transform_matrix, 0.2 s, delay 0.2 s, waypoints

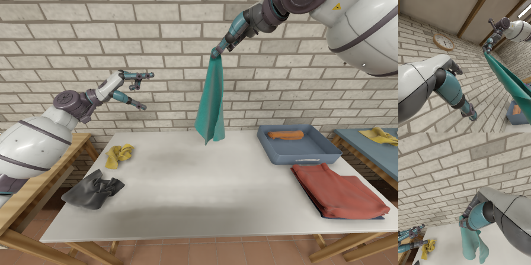R 693 -61 1424, 18 69 -70, 96 -26 0, 0, tips 24 48 155, 24 69 156, 9 55 81. L 734 214 1280, 43 -81 -41, -20 36 -91, 83, tips 21 14 152, 22 -125 154, 8 -55 93. Base. Head 0 38. Camera 176 0 1502, 79 0 -62, 0 -100 0
right matrix: 0.188 0.965 0.185 0.693 0.679 -0.264 0.686 -0.061 0.710 -0.003 -0.704 1.424; gripper: 0.000; thumb: 0.024 0.048 0.155; index: 0.024 0.069 0.156; middle: 0.009 0.055 0.081
left matrix: -0.883 -0.197 0.427 0.734 -0.470 0.357 -0.807 0.214 0.006 -0.913 -0.408 1.280; gripper: 0.083; thumb: 0.021 0.014 0.152; index: 0.022 -0.125 0.154; middle: 0.008 -0.055 0.093
base: 0.000 0.000 0.000
head: -0.001 0.663

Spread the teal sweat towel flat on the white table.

right matrix: 0.187 0.965 0.185 0.693 0.679 -0.263 0.686 -0.060 0.710 -0.003 -0.704 1.424; thumb: 0.022 0.059 0.151; index: 0.026 0.059 0.153
left thumb: 0.021 0.013 0.151; index: 0.022 -0.129 0.153
